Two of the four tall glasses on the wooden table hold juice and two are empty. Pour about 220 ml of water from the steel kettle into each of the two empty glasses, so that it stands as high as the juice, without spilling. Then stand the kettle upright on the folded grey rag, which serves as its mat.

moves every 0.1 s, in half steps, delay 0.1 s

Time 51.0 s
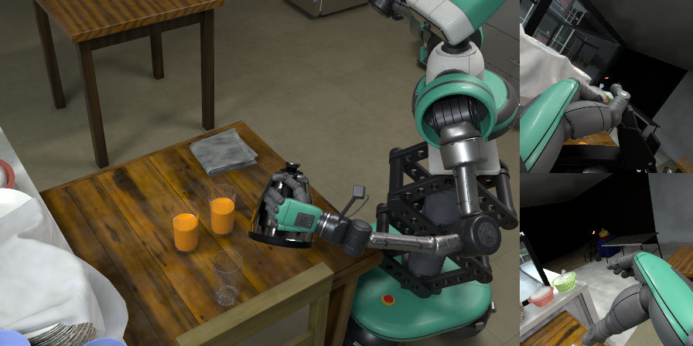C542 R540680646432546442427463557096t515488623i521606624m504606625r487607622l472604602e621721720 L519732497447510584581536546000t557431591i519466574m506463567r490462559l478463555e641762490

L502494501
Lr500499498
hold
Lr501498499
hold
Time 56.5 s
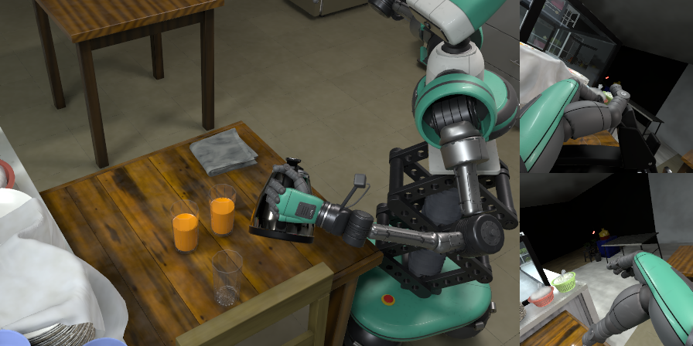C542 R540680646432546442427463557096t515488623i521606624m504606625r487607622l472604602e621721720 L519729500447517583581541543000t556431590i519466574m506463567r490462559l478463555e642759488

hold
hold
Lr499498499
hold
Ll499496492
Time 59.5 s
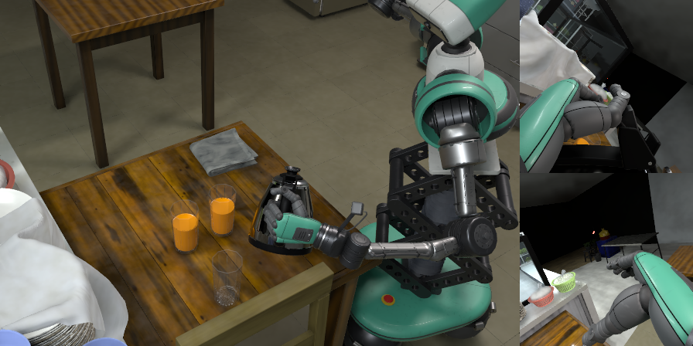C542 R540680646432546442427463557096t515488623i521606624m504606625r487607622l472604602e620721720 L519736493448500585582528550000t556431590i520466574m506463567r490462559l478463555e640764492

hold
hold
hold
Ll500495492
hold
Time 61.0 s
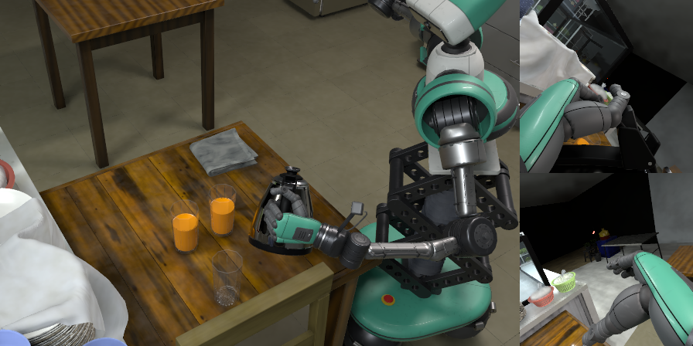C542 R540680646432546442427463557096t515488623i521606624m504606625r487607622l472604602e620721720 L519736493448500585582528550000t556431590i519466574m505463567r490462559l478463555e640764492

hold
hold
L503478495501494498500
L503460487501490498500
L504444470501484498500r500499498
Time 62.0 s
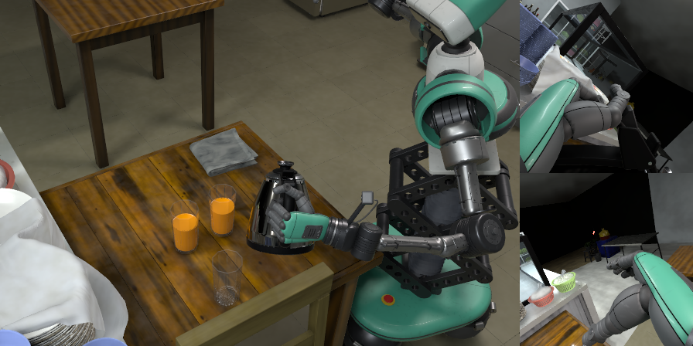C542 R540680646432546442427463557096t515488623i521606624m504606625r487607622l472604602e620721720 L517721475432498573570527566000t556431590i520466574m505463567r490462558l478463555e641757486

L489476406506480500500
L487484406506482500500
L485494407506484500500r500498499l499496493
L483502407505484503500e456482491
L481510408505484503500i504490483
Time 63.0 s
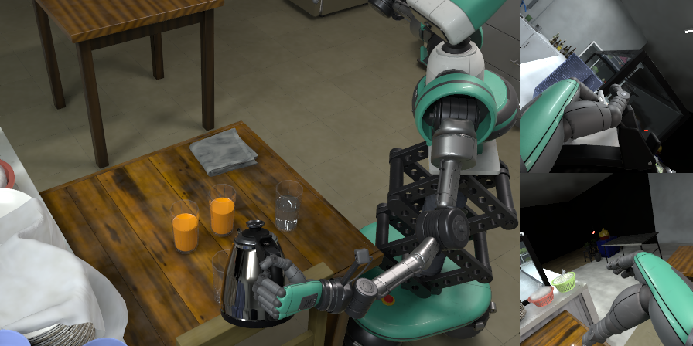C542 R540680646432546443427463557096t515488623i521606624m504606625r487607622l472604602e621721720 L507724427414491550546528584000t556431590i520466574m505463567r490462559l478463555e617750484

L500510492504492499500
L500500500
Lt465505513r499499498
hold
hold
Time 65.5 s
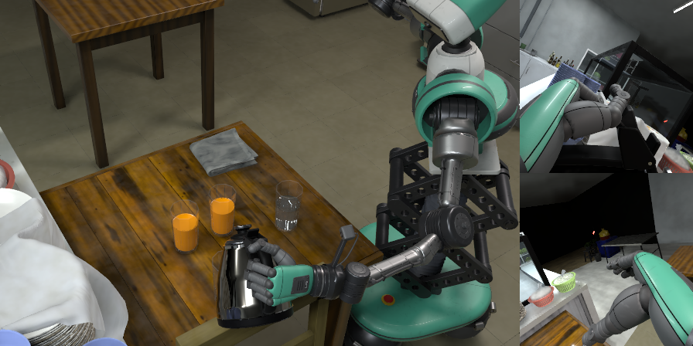C542 R540680646432546443427463557096t515488623i521606624m504606625r487607622l472604602e621721720 L503723434412512546546545576000t556431590i519466574m505463567r490462559l478463555e619748482

hold
L503492503t466505513
hold
Li505490484r500499499
L502492501499500498500
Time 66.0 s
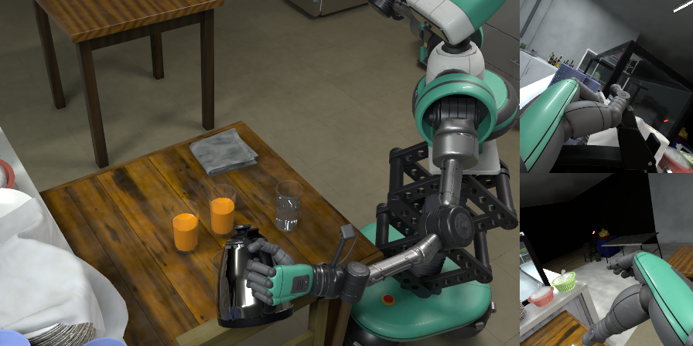C542 R540680646432546443427463557096t515488623i521606624m504606625r487607622l472604602e621721720 L503723434412512546546545576000t556431590i519466574m505463567r489462559l478463555e620748482

Lr501498499
hold
L501492504
Ll500495493
Li504490483
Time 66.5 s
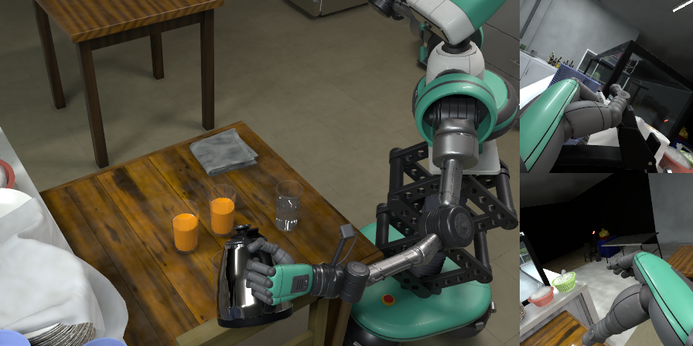C542 R540680646432546443427463557096t515488623i521606624m504606625r487607622l472604602e621721720 L503723435412513546546546576000t556431590i520466574m505463567r490462559l478463555e620748482

hold
Lr500499498
hold
hold
hold
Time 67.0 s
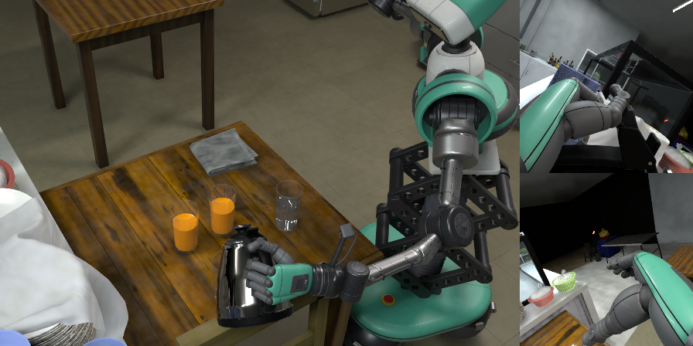C542 R540680646432546443427463557096t515488623i521606624m504606625r487607622l472604602e621721720 L503723435412513546546546576000t556431590i520466574m505463567r490462559l478463555e620748482

Ll499496493
Li503490483
hold
L504492501r499499499
L504494499
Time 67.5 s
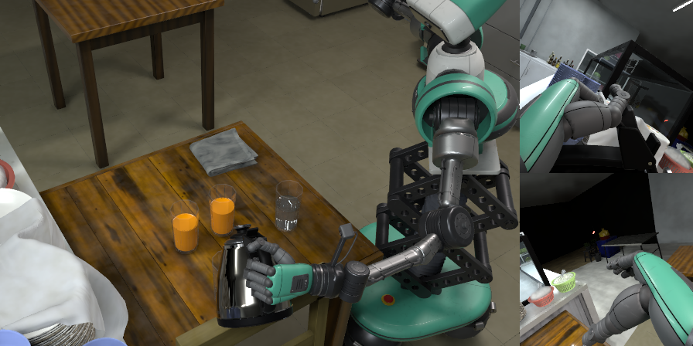C542 R540680646432546443427463557096t515488623i521606624m504606625r487607622l472604602e621721720 L503723435412513546546546576000t556431590i519466574m505463567r490462559l478463555e620748482

Ll499496493
hold
hold
L503492503r500499499
hold
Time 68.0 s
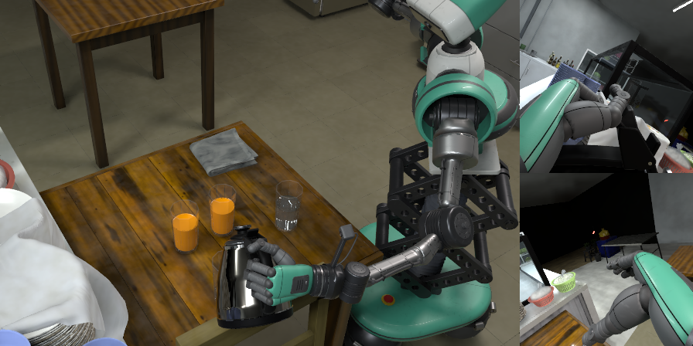C542 R540680646432546443427463557096t515488623i521606624m504606625r487607622l472604602e621721720 L503723434412513546546546576000t556431590i519466574m505463567r490462559l478463555e619748482

Lr501499499
L502492501
hold
L501492504
L501492504499500498500i504490484
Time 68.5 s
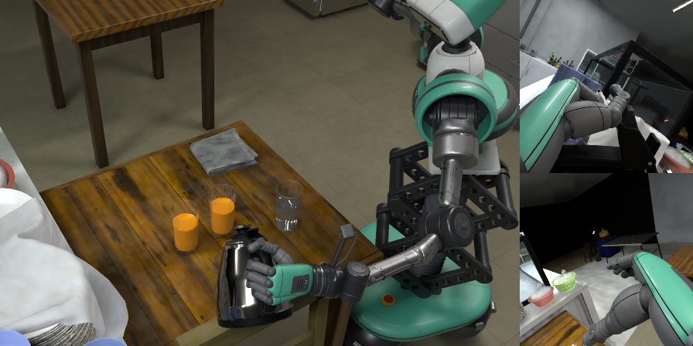C542 R540680646432546443427463557096t515488623i521606624m504606625r487607622l472604602e621721720 L503723434412513546546546576000t556431590i519466574m505463567r490462559l478463555e620748482

hold
hold
Lr500498498
hold
L503492503
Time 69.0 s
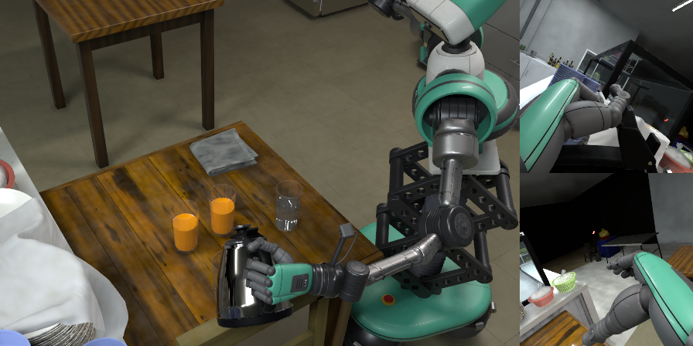C542 R540680646432546443427463557096t515488623i521606624m504606625r487607622l472604602e621721720 L503723435412513546546546576000t556431590i519466574m505463567r490462559l478463555e620748482

L503492503499500498500
hold
L502492501
hold
hold
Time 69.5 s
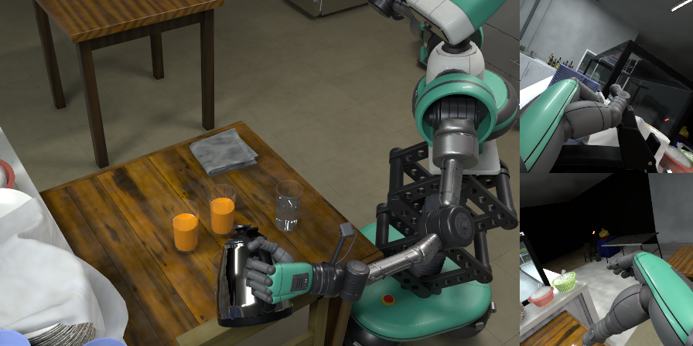C542 R540680646432546443427463557096t515488623i521606624m504606625r487607622l472604602e621721720 L503723435412514546546547575000t556431590i519466574m505463567r490462559l478463555e620747482

Lr499499499
L501492504499500496500
hold
hold
Li504490483
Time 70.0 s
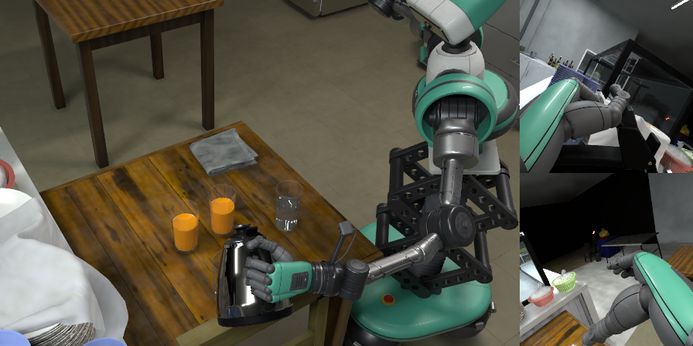C542 R540680646432546443427463557096t515488623i521606624m504606625r487607622l472604602e621721720 L502722435412515546547547575000t556431590i519466574m505463567r490462559l478463555e620747482

Lr500499498
hold
L503492503l499496492
Lr501499499
L503492503499500498500
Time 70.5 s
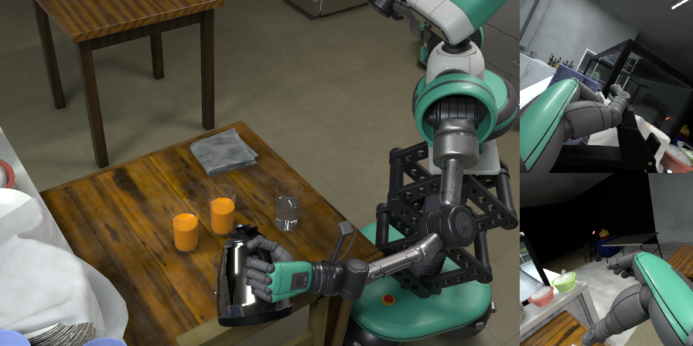C542 R540680646432546443427463557096t515488623i521606624m504606625r487607622l472604602e621721720 L502722435412515546547547575000t556431590i519466574m505463567r490462559l478463555e620747482

hold
hold
Lt465505514r500498499
Ll500495493
hold
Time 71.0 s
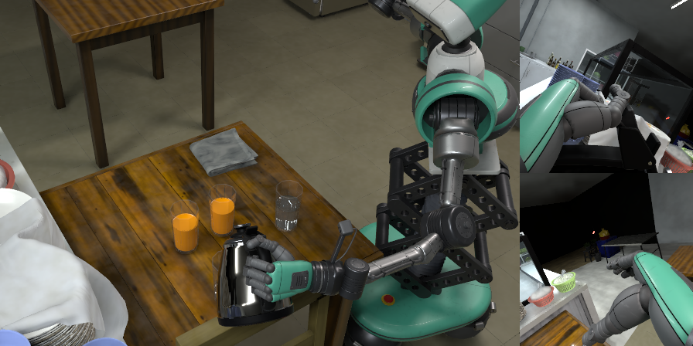C542 R540680646432546443427463557096t515488623i521606624m504606625r487607622l472604602e621721720 L502722435412515545547547575000t556431590i519466574m505463567r490462559l478463555e620747482

hold
Lr500499498
Lt465506514
hold
hold
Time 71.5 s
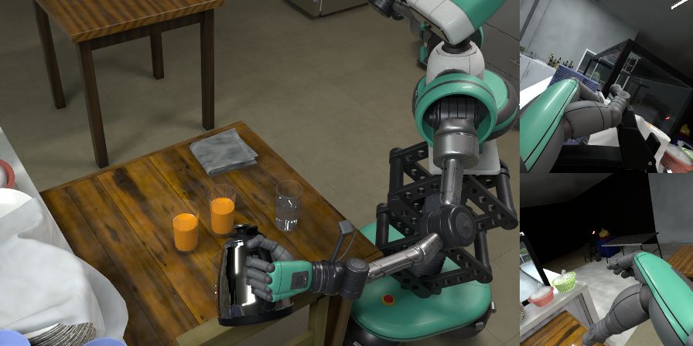C542 R540680646432546443427463557096t515488623i521606624m504606625r487607622l472604602e621721720 L502722435412515545547547575000t556431590i519466574m505463567r490462559l478463555e620747482

hold
L501492504499500498500l499496493
L500492506497500497500
L500492506
L502492506499500496500r499499499
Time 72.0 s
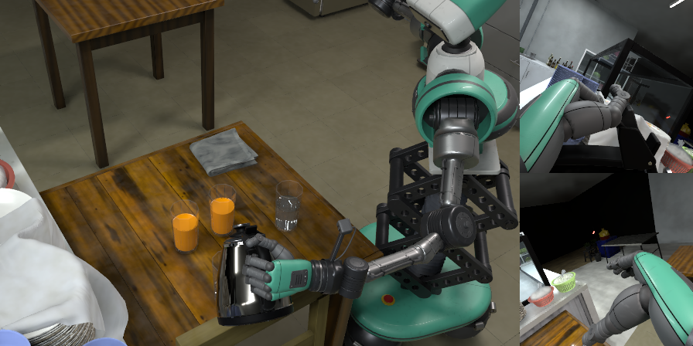C542 R540680646432546443427463557096t515488623i521606624m504606625r487607622l472604602e621721720 L502722436412517545547548574000t556431590i519466574m505463567r490462559l478463555e620747482

hold
L502492501499500498500
L502492501
hold
L501492502499500498500r500499498
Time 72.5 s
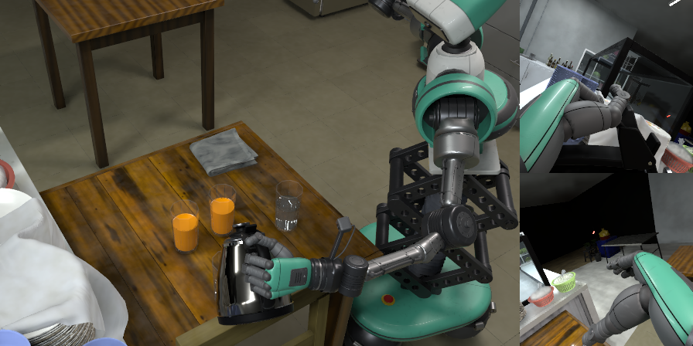C542 R540680646432546443427463557096t515488623i521606624m504606625r487607622l472604602e621721720 L502722437412517545548548573000t556431590i519466574m505463567r490462559l478463555e621746482

hold
L503492503
L503494503499500498500r501498499
Ll499496493
hold
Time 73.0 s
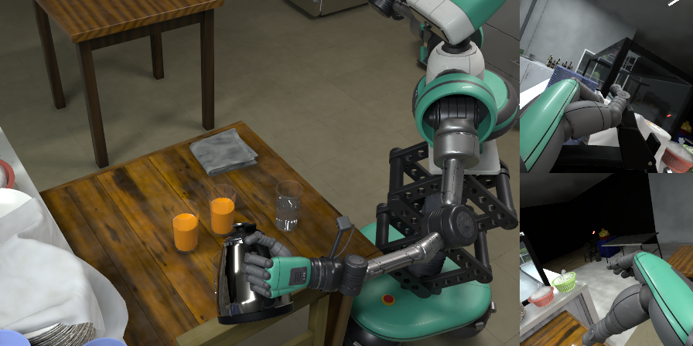C542 R540680646432546443427463557096t515488623i521606624m504606625r487607622l472604602e621721720 L502722437412518545548549573000t556431590i519466574m505463567r490462559l478463555e621746482

L502492501
L503492503499500498500
hold
Lr500499498
L501492502
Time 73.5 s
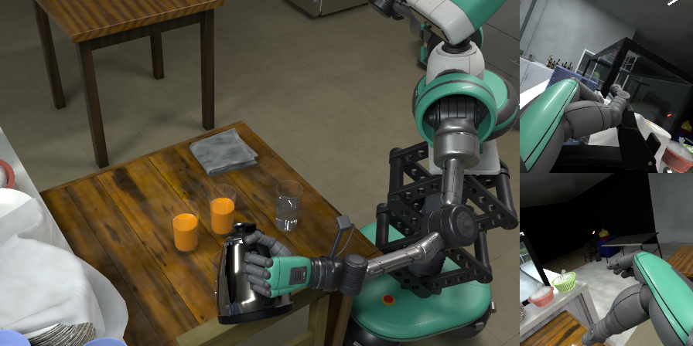C542 R540680646432546443427463557096t515488623i521606624m504606625r487607622l472604602e621721720 L502722437413518545548549573000t556431590i519466574m505463567r490462559l478463555e621746481

L501492502499500498500
hold
L503494503
Lr499499499
L503494503499500498500
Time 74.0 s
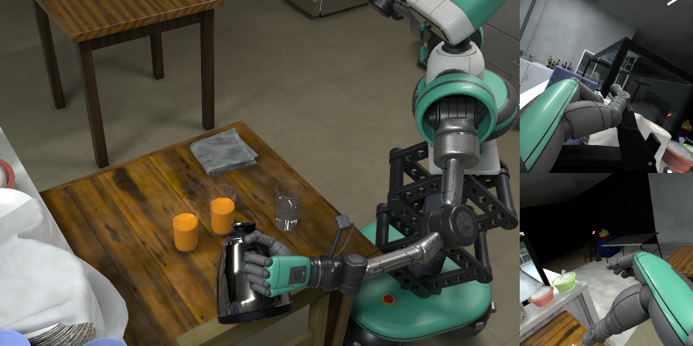C542 R540680646432546443427463557096t515488623i521606624m504606625r487607622l472604602e621721720 L502722437413519545548550573000t556431590i519466574m505463567r490462559l478463555e621746481

L501492504
hold
hold
L502492501499500498500
Lr501499498
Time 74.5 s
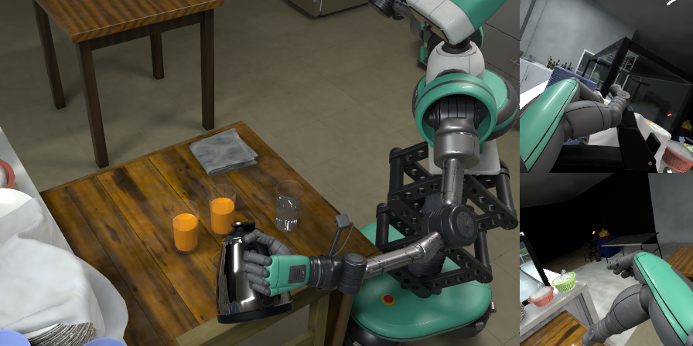C542 R540680646432546443427463557096t515488623i521606624m504606625r487607622l472604602e621721720 L501722438413519545548550572000t556431590i519466574m505463567r490462559l478463555e621746481

hold
Ll499496492
hold
Lr500498499
Lt465507514
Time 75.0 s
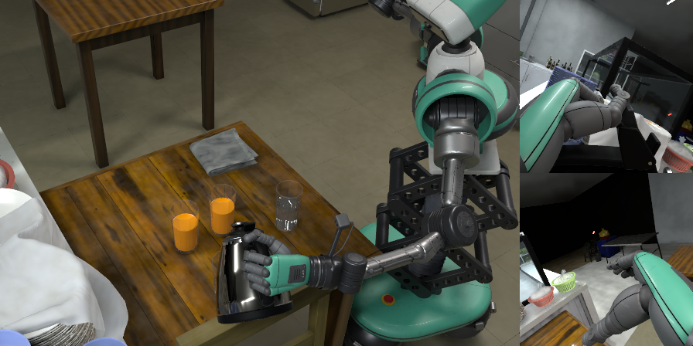C542 R540680646432546443427463557096t515488623i521606624m504606625r487607622l472604602e621721720 L501722438413519545548550572000t556431590i519466574m505463567r490462558l478463555e621746481

hold
hold
Lt466506514
Ll500495493
hold
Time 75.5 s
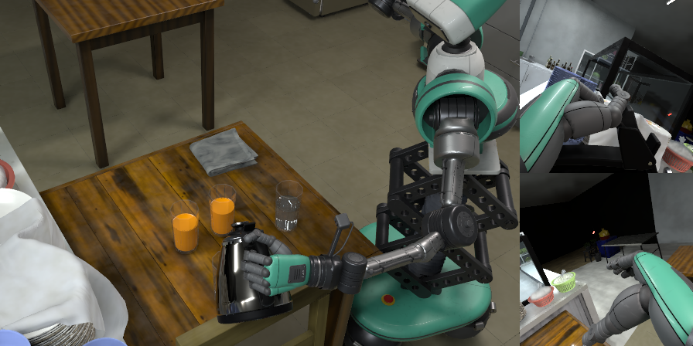C542 R540680646432546443427463557096t515488623i521606624m504606625r487607622l472604602e621721720 L501722438413519545548550572000t556431590i519466574m505463567r490462559l478463555e621746481

L501492504499500496500
L500492506497500497500
L500492508497500497500
hold
hold
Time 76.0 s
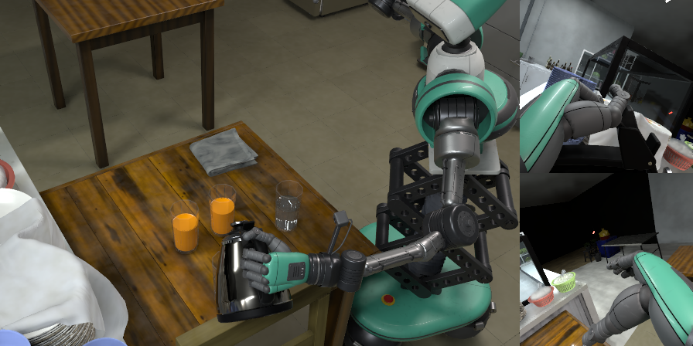C542 R540680646432546443427463557096t515488623i521606624m504606625r487607622l472604602e621721720 L501722439413521544548551571000t556431590i519466574m505463567r490462559l478463555e621746481

L502492501499500498500r499499498
Ll499496493
hold
L503494503499500498500
hold
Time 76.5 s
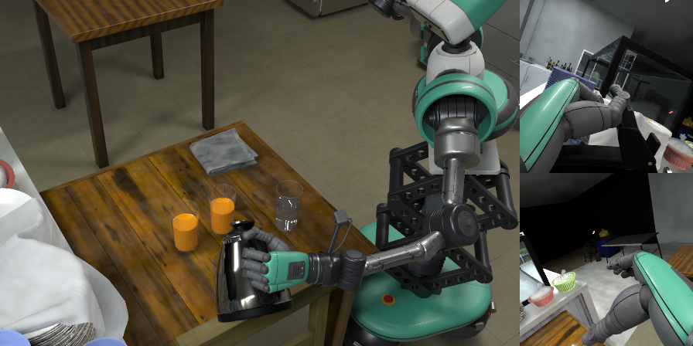C542 R540680646432546443427463557096t515488623i521606624m504606625r487607622l472604602e621721720 L501721439413521544548551571000t556431590i519466574m505463567r490462559l478463555e621746481

L501494502497500497500r500499498
L501492502
Lr501499499
L503494503
hold
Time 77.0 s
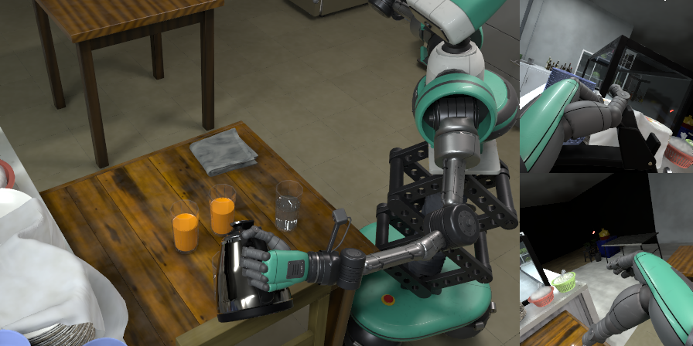C542 R540680646432546443427463557096t515488623i521606624m504606625r487607622l472604602e621721720 L501721439413523544549552570000t556431590i519466574m505463567r490462559l478463555e621745481

hold
L503492503499500498500
L501492504
hold
L502492501499500498500
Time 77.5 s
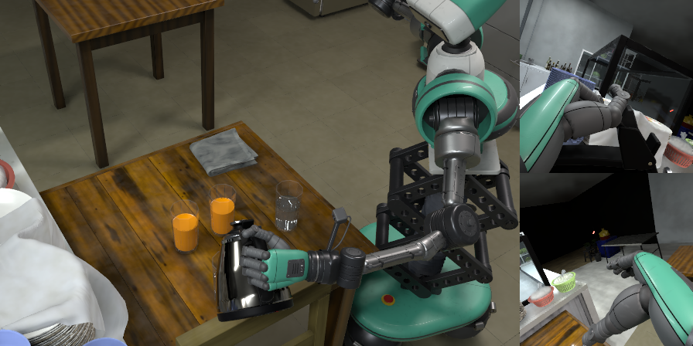C542 R540680646432546443427463557096t515488623i521606624m504606625r487607622l472604602e621721720 L501721440413523544549552570000t556431590i519466574m505463567r490462559l478463555e622745481

hold
L503492503
L501492504498500499500r500498499
hold
Ll499496493
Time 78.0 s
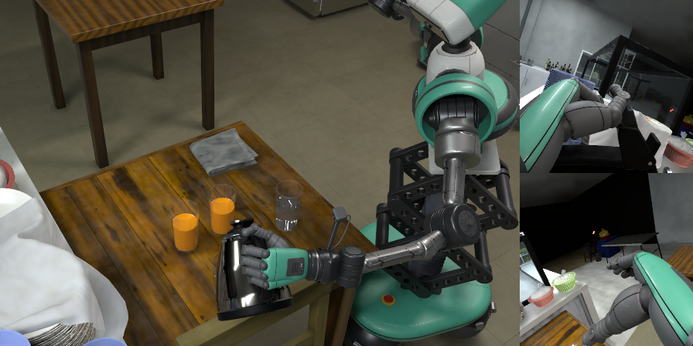C542 R540680646432546443427463557096t515488623i521606624m504606625r487607622l472604602e621721720 L500721440413524543549553569000t556431590i519466574m505463567r490462559l478463555e622745481

hold
L501494504499500496500
L504496499504500499500t466505514r499499498
L510498485511500503500
L513504473516500506500
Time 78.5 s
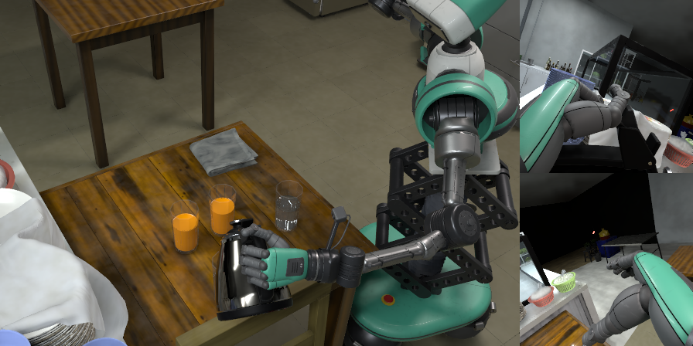C542 R540680646432546442427463557096t515488623i521606624m504606625r487607622l472604602e621721720 L501721439413521544548551571000t556430590i519466574m505463567r490462559l478463555e621746481

L515506473519500507500t465506514
L514506475521500507500
L514506475521500507500
L511504480516500506500r500498498
L506500492509500504500
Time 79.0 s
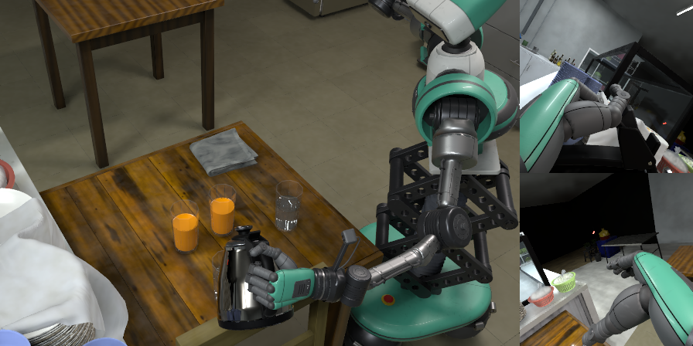C542 R540680646432546443427463557096t515488623i521606624m504606625r487607622l472604602e621721720 L504724432412507547545542579000t556431590i519466574m505463567r490462559l478463555e618749483

Lr501499498
hold
L502492501
Ll499496492
Lr500498499
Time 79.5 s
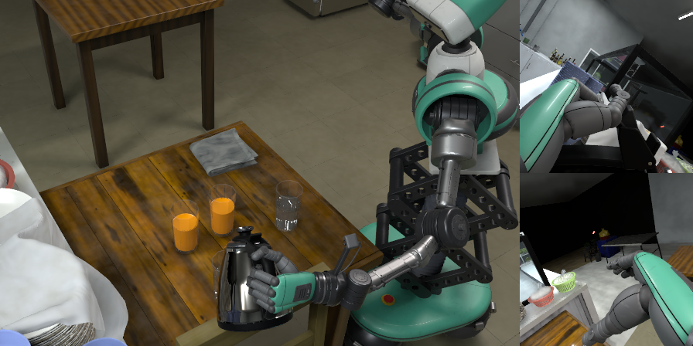C542 R540680646432546443427463557096t515488623i521606624m504606625r487607622l472604602e621721720 L504724432412506547545541579000t556431590i519466574m505463567r490462558l478463555e618749484

hold
hold
hold
hold
L502494501
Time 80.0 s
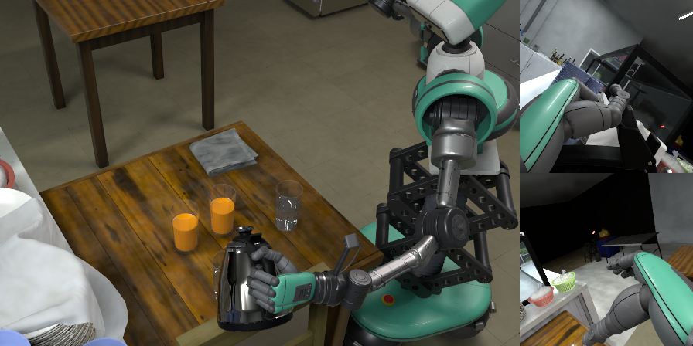C542 R540680646432546443427463557096t515488623i521606624m504606625r487607622l472604602e621721720 L504724432412506547545541579000t556431590i519466574m505463567r490462559l478463555e618749484

hold
hold
Lr500499498
hold
Ll500495493
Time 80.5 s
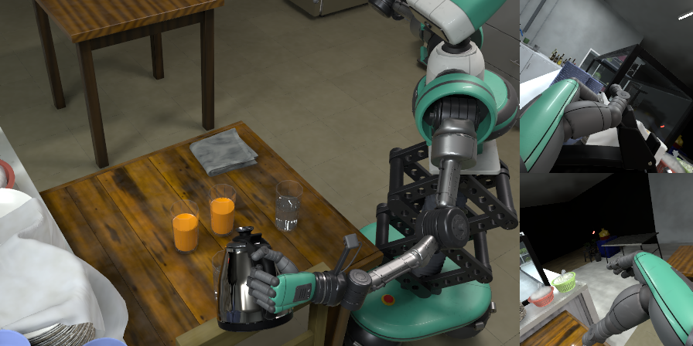C542 R540680646432546443427463557096t515488623i521606624m504606625r487607622l472604602e621721720 L504724432412506547545541579000t556431590i519466574m505463567r490462559l478463555e618749484

hold
hold
Lm501490492r500499499
hold
hold
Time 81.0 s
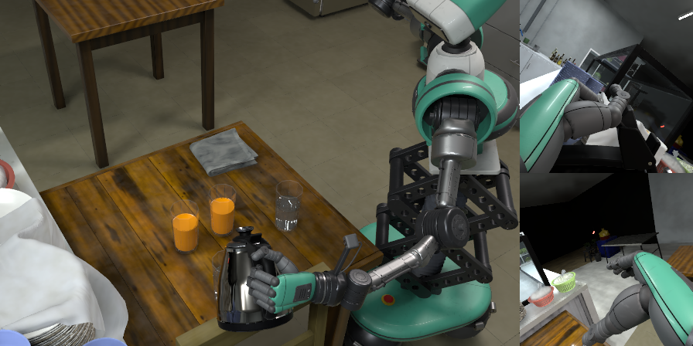C542 R540680646432546443427463557096t515488623i521606624m504606625r487607622l472604602e621721720 L504724432412506547545541579000t556431590i519466574m505463567r490462559l478463555e618749484

hold
Ll499496493
hold
hold
hold
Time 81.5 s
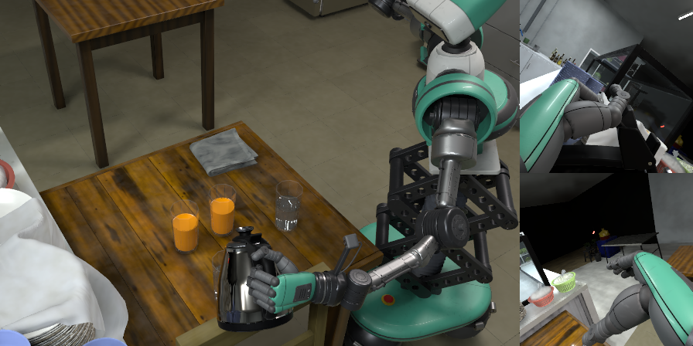C542 R540680646432546443427463557096t515488623i521606624m504606625r487607622l472604602e621721720 L504724432412506547545541579000t556431590i519466574m505463567r490462559l478463555e618749484

hold
L498474507504502499500
L494456516509502502500e511480487
L486448539519500507500
L479456560528496511500m502490492
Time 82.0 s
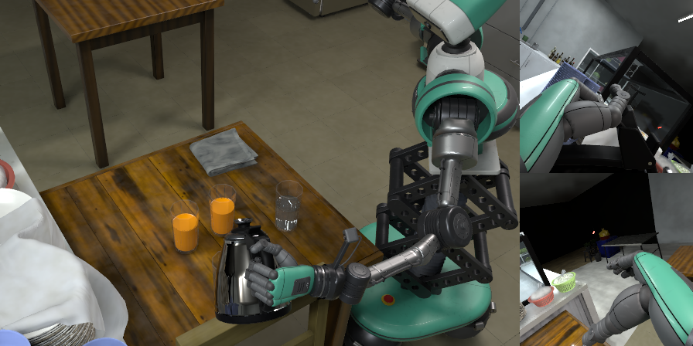C542 R540680646432546443427463557096t515488623i521606624m504606625r487607622l472604602e620721720 L502718435412501547544537582000t556431590i519466574m505463567r490462559l478463555e620748482

L478466577533494514500
L481476588533492514500
L488482599533490514500
L495486609531488514500e538478486
L500490614528488513500e523484492
